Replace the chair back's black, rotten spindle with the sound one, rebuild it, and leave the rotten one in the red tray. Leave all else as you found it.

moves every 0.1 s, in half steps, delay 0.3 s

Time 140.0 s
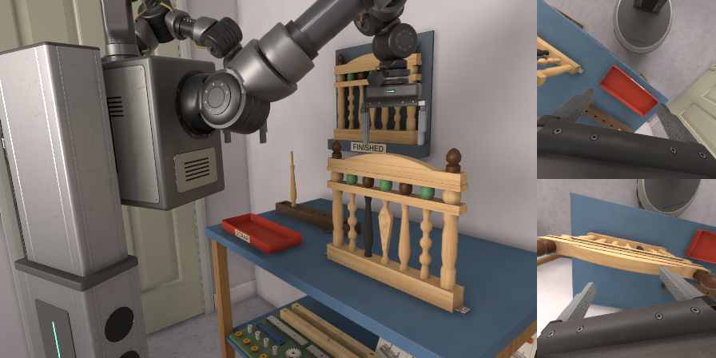C512 R571527461500600500413500550110e559443401 L483528513500600500413500550110e425437535

hold
R500496500 L500496500
R500484500e500486500 L500484500e500486500
R500470500e500470500 L500470500e500470500
R498456499e500456500 L498456499e498456499
R498446499e496450500 L498446499e496450498
R498444499e496450500 L498444499e496450498
R499450502e498454499 L500450500e498454499
R499458502e500458500 L499458502e500458500
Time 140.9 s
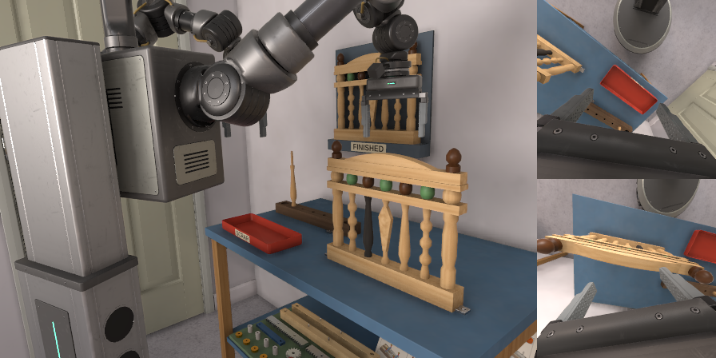C512 R571522461500600500413500550110e559438401 L483522513500600500413500550110e425432535

R500458500e500458500 L499460502e500458500
R500458500e500458500 L500460500e500458500
R500460500e502460501 L500460500e502458501
R500458500e502458501 L498456499e500456500
R500458500e500458500 L498458499e502458501
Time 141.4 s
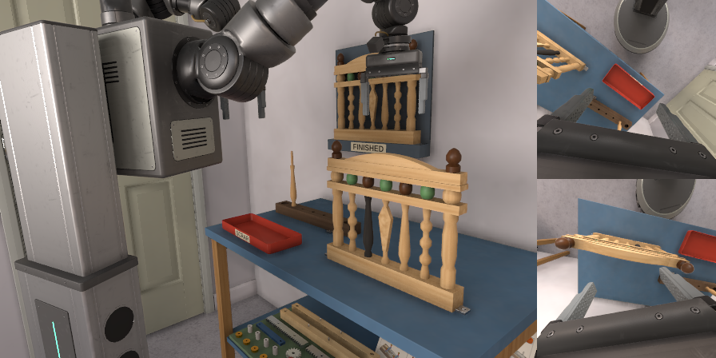C512 R570511461500600500413500550110e558426401 L483511513500600500413500550110e425420534

R500458500e500458500 L500460500e502458501
R498468499e504462500 L500468500e505464504
R498482499e506476501 L500480500e505476504
Le503490503
hold
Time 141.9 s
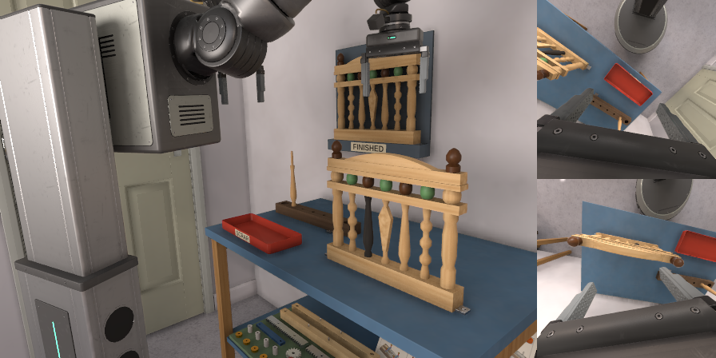C512 R571499461500600500413500550110e559415401 L483499513500600500413500550110e425410534

hold
hold
hold
B500500499
B499500492
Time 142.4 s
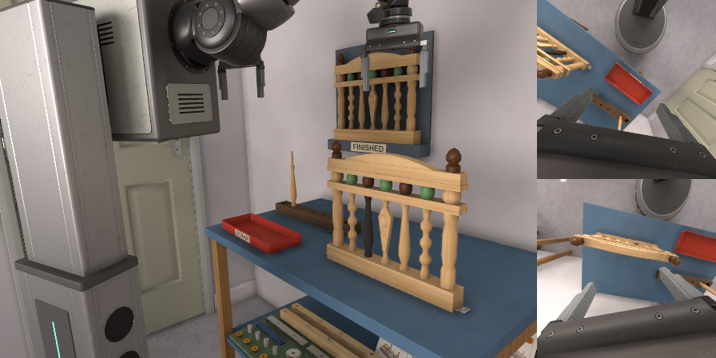C512 R571497461500600500413500550110e559412401 L483497513500600500413500550110e426407535

L500500500 B497500480
B494500466
R501498494 B492500454
R500498491 B491500443
L501498494 B489501435
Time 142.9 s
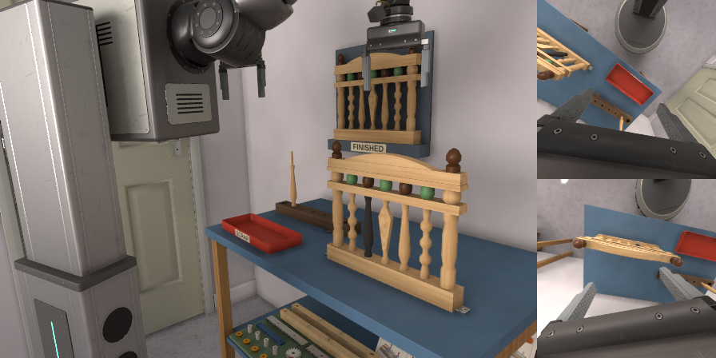C512 R571497458500600499415500552110e558412398 L484497511500600500415500552110e428406534

R499500497 B488501428
B487501424
B487501423
R498498499 B487501424
B488501427
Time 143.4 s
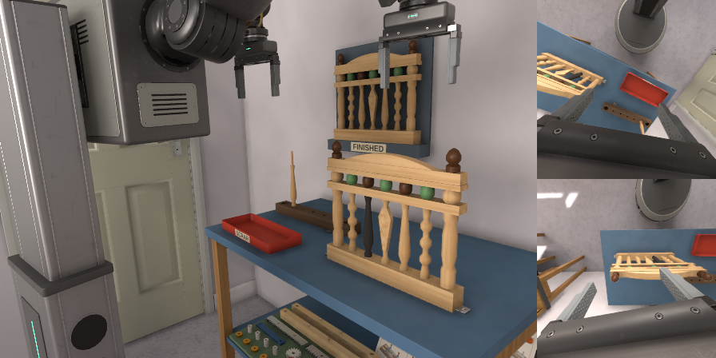C512 R568497420500600500428500569110e543413365 L495497491500600500428500569110e445407526

B489501433
B490501442
B492501452
R500498504 B494500464
L500500504 B496500477
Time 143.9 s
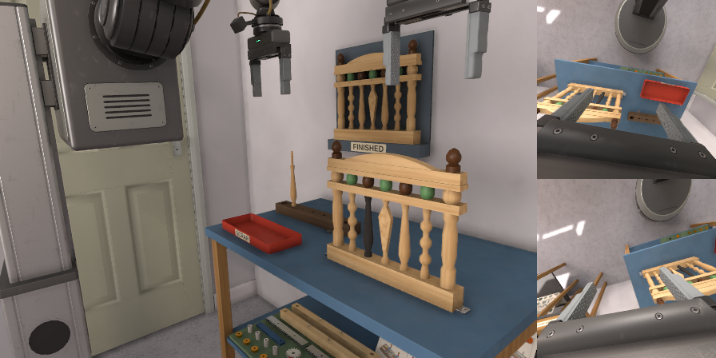C512 R554497375500600500449500586110e514413329 L503497464500600500449500586110e464407511

R502500505 B498500490
R503500508 L501500507
hold
hold
L498500499
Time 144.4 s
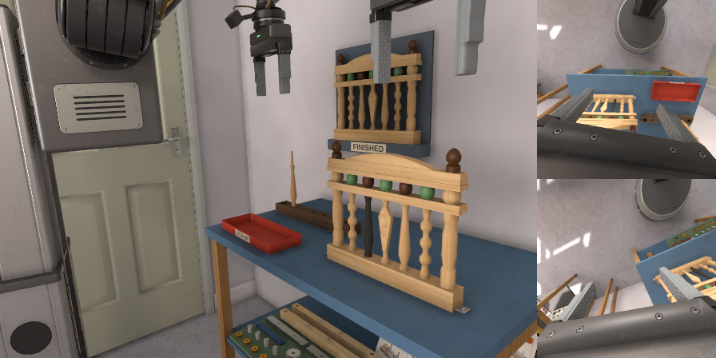C512 R543497358500600500460500591110e499413316 L503497451500600500460500592110e470407503

hold
hold
hold
hold
L504502506500494500500
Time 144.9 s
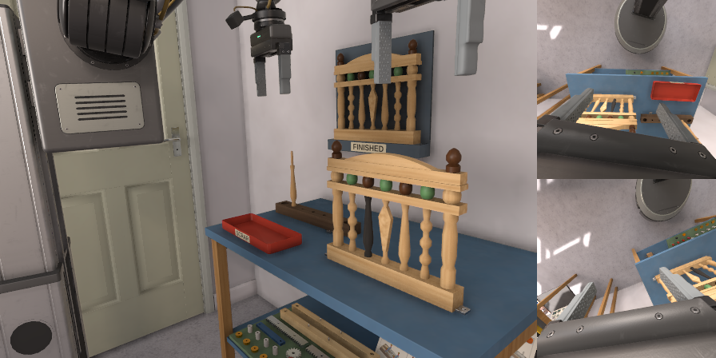C512 R544497359500600500459500591110e500412317 L503497452500600500460500591110e470407504

L508504510500488500500
L517508516500478500500
L522512523500470500500
L529514528500464500500
L532516532500460500500
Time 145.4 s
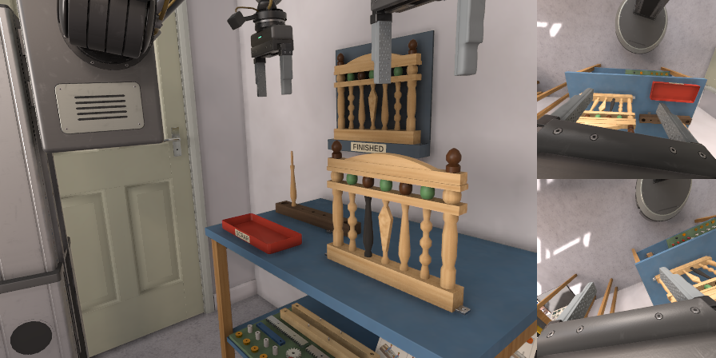C512 R544497359500600500459500591110e500412317 L504497453500600500457500590110e471407504

L532516532500460500500
L530514531500460500500
L530514531500460500500
L530514531501460498500
L532516532501460498500
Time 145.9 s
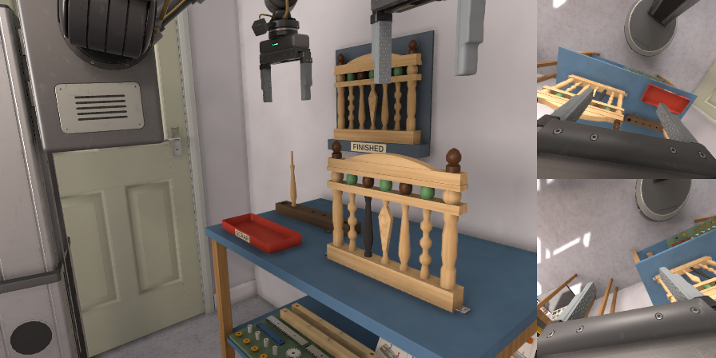C512 R544497359500600500460500591110e500412317 L511500459500600500433500575110e474412508

L532516532500460500500
L530516531500460500500
L532516532500458500500
L532516532500460500500
L530514531500460500460
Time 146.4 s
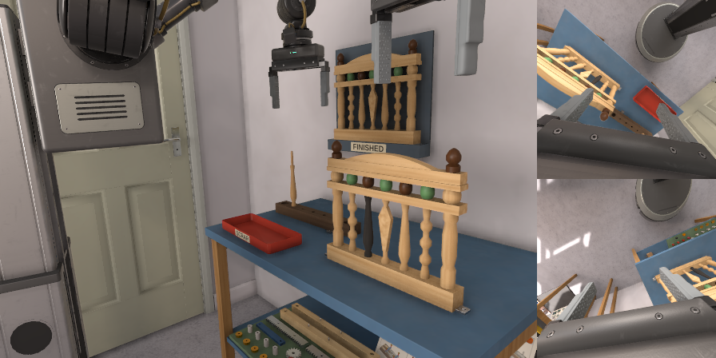C512 R544497359500600500460500591110e500412317 L519504467500600500410500544110e477417511

L531514529501460498460
L530516531501460498460
L532516532501460498460
L532516532500460500472
L533514530500460500500
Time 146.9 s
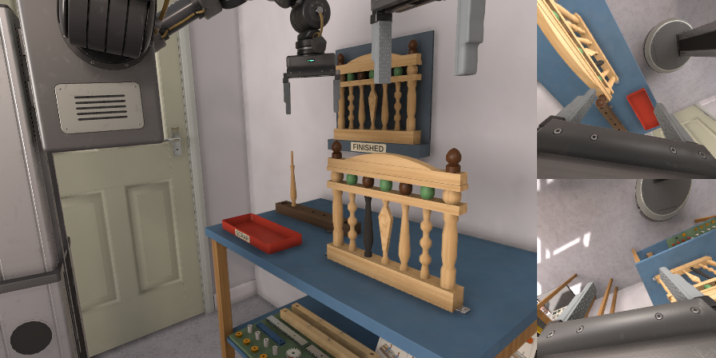C512 R544497359500600500460500591110e500412317 L527508475500600500400500509094e480423514

L530516531500460500500
L530514531500460500500
L530514531500460500500
L529514528501462498500
L527514528501466498500
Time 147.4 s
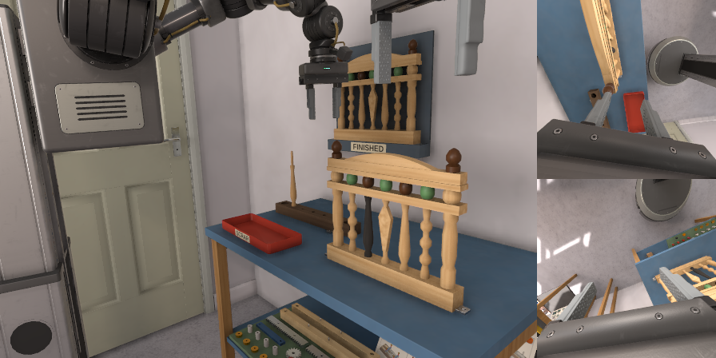C512 R544497359500600500460500591110e500412317 L535512482500600500403500477052e483429514

L521510521500474500500
L514506513500482500500
L506504505
hold
L499500502500498500500
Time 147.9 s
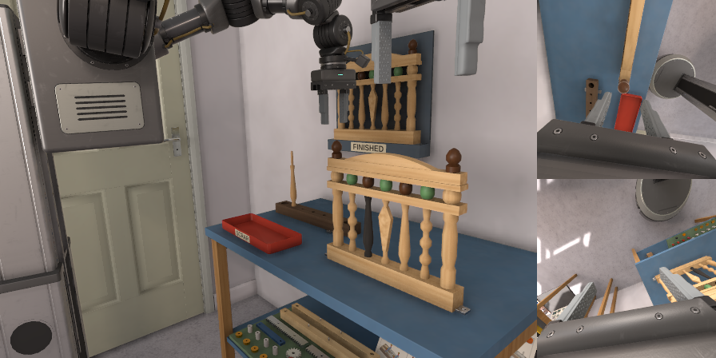C512 R544497359500600500460500591110e500412317 L543516490500600500416500445052e486434513

hold
hold
hold
R500500500502500501500
R501502498506500501500
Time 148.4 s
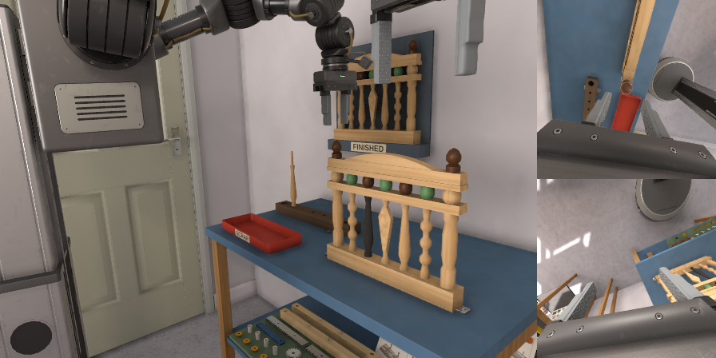C512 R544497359500600500460500591110e500412317 L544516490500600500419500442052e486435513

R501504498511498500500
R501506498514498502500e489518475
R502506496519498502500
R503508499523496502500e484532462
R504510502530494502500e484542458
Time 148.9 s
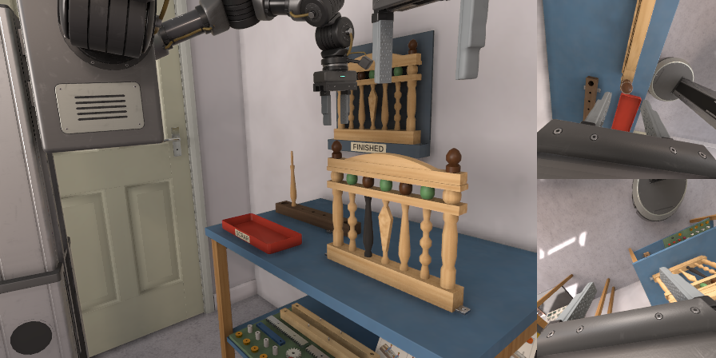C512 R544497358499600505459495591110e499414315 L544516491500600500419500442052e486435513

R505514502534492502500e484552453
R508516506538490499500e485564451
R512518512540488498500e485574450
R513518519546486496500e490584454
R516520527549482493500e495594458
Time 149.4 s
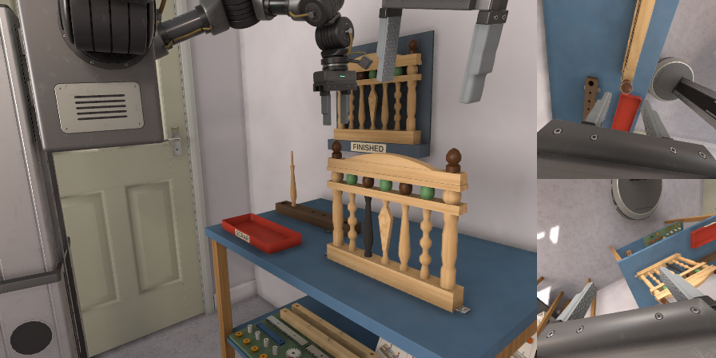C512 R545500359497596529455473585110e495423305 L544516491500600500419500442052e486435513

R518520534552480491500e498602464
R521520542556478488500e507610475
R524520555558476482500e514618484
R527518567560474479500e525622498 L500500500
R528516580560472474500e535626514
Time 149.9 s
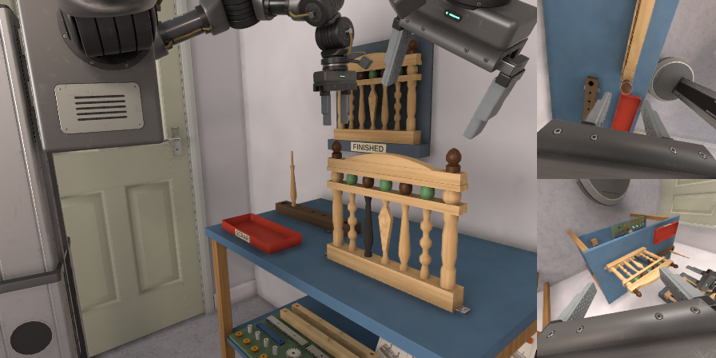C512 R549505365495576565441445559110e493445294 L544516490500600500419500442052e486435513

R529512592559472472500e545622531
R529508607558472469500e560610547
R527506615551472468500e567598565
R524504623543474467500e575582577
R519504625534474469500e577558587 L499500502
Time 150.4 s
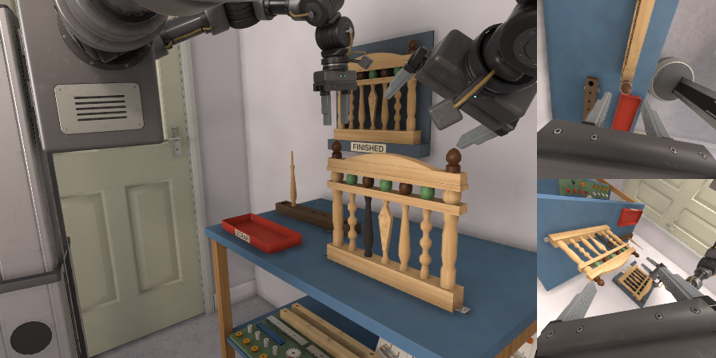C512 R556509383487535593420442511110e500476295 L544516490500600500419500442052e486435513

R513504627525476469500e579536592
R510500625516476470500e578516599
R507496621508476468500e575494602
R501492619502476466500
R498486617497476462500
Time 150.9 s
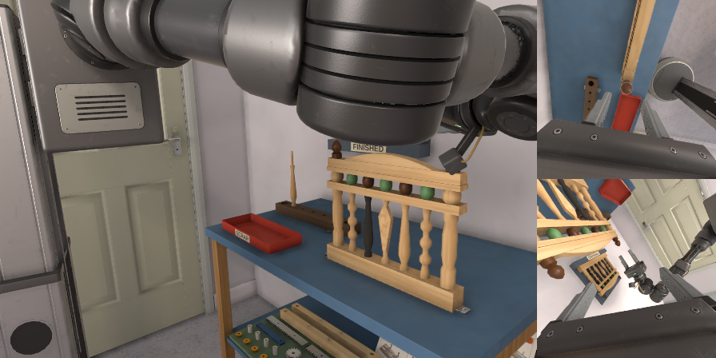C512 R562510414470511595409468475110e520494315 L544516490500600500419500442052e486435513

R494484611496474461500
R493480604492474459500
R491482593487474457500
R493490580480476456500
R497502560473478457500e524398594
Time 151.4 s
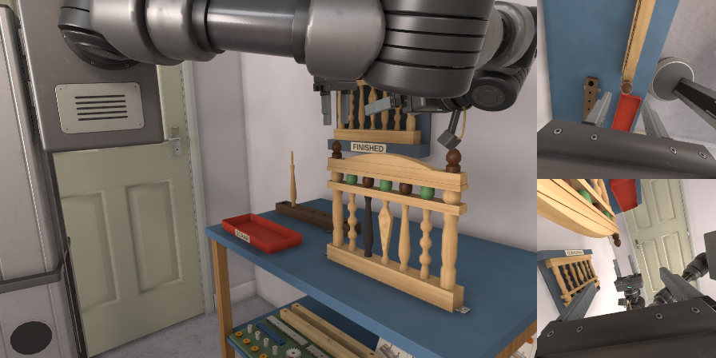C512 R562507444454523586412497453110e538488341 L544516490500600500419500442052e486435513

R503518537464482462500e509398587
R513528510456488465500e500402579
R523538488452494470500e495416570
R533534471453500472500e489422559
R539528456454502475500
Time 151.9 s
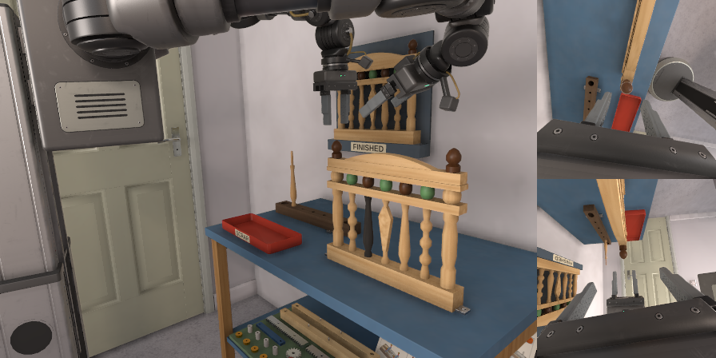C512 R562508459452557567425513435110e546465366 L544516490500600500419500442052e486435513

R543518447457506474500
R548506442459506475500
R549498441463508475500e482442536
R549486441465508476500
R546480442469508477500
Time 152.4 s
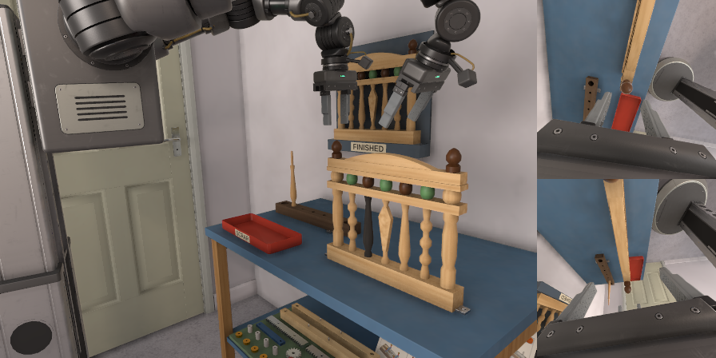C512 R571515450469587538426503433110e544446381 L544516490500600500419500442052e486435513

R542474446472508479500
R537472451476508480500
R533472456479508484500e483466519
R525474463482506487500e483470519
R519476471485504489500e486478516
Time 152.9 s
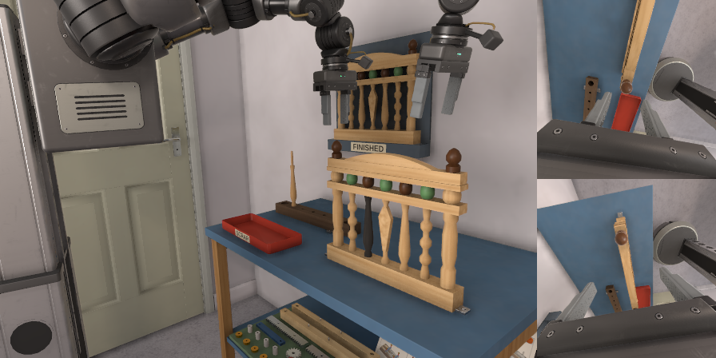C512 R583510435489598513422500438110e539434388 L544516490500600500419500442052e486435513

R513482480491504491500e490484507
R510490487494502495500
R506494492
hold
hold
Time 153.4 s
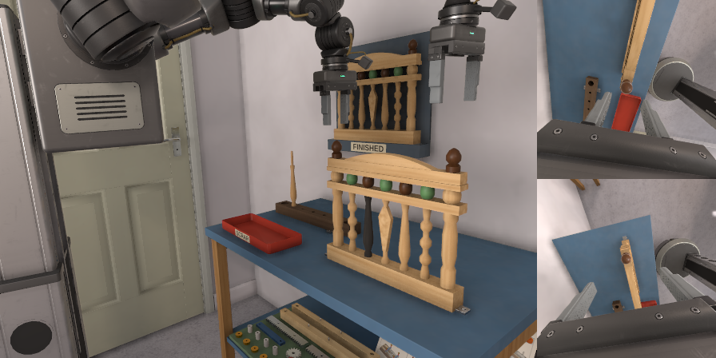C512 R588505427499600501419500442110e536428392 L544516490500600500419500442052e486435513

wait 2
R499502502501500498460 L500502500500500500497
R499514502501500498460 L500512500500502500497
R498530499500502500460 L501526498
R498556499500502500460 L501546498
R500576500500500500463 L501562498503500499500
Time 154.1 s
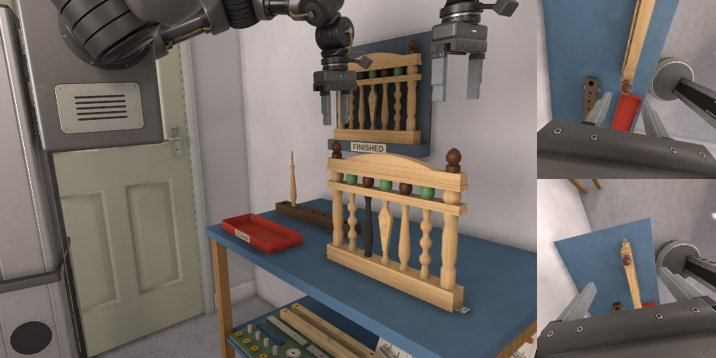C512 R589504427500600500419500442110e536427392 L544516490500600500419500442052e486435513

R500588500 L501566498
R500586500e523556488 L501558498
R497578501e521556492 L500546500
R498566499 L497534501
R498552499 L497518501
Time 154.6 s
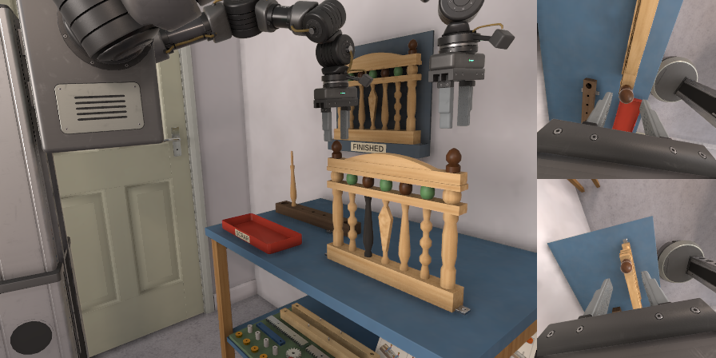C512 R589519427500600500419500442050e540435389 L544528490500600501418500442049e489442514

R498540499
R499520502
R500506500
hold
R500500500498500499460 L500500500500500500460
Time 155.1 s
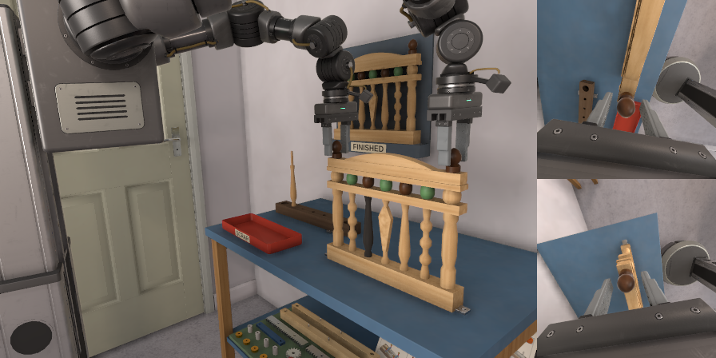C512 R588535427500600500419500442050e543446388 L544536490500600501418500442049e490447515

R500500500500500500460 L500500500500500500460
R500500500500500500460 L500500500500500500460
R500498500500502500461 L500500500500500500460
L500498500500500500468
R497498501500500500500
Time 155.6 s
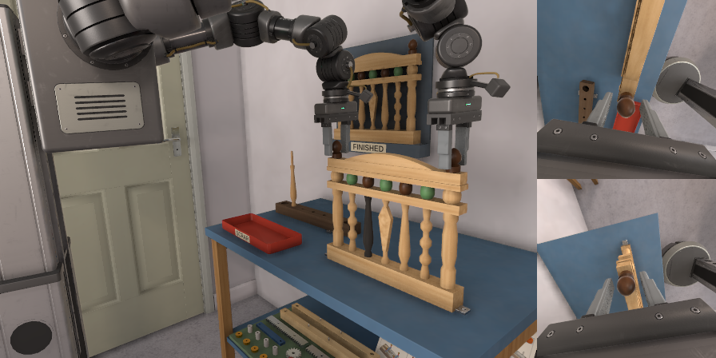C512 R589536427500600500419500442046e543447388 L544536490500600501418501442049e490447514

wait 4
L498498499
hold
hold
R498488499 L498486499
R498476499 L498474499
R498462499 L498460499
R496452498 L494456499
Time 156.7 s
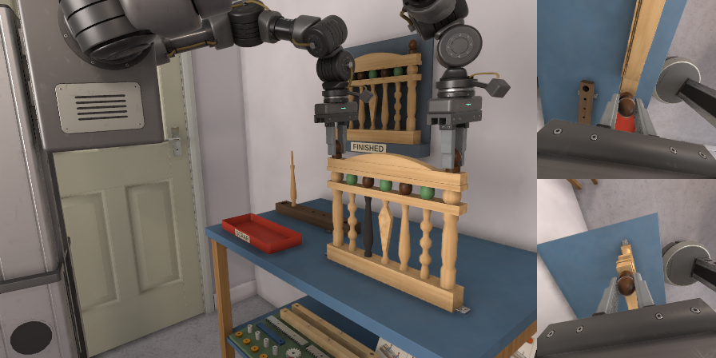C512 R589536427500600500418500442026e543447388 L544536490500600501418500442026e490447515

R494460489 L485460500
R493468473 L473468501
R485486445 L446486502
R477506420 L419506501
R467526402 L397526500
